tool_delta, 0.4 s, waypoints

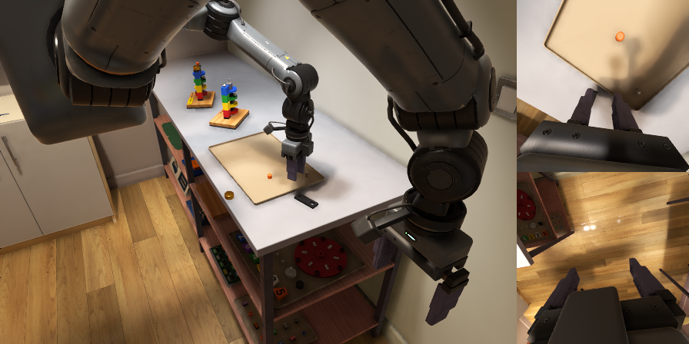R 201 427 328, 0 100 0, 43 0 -90, 94. L 95 615 887, 0 100 0, 57 0 82, 36. Base. Camera 686, -2 57 82, 100 3 0

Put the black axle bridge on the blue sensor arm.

R500500500500500500500 L448472519500500520500 B500500500
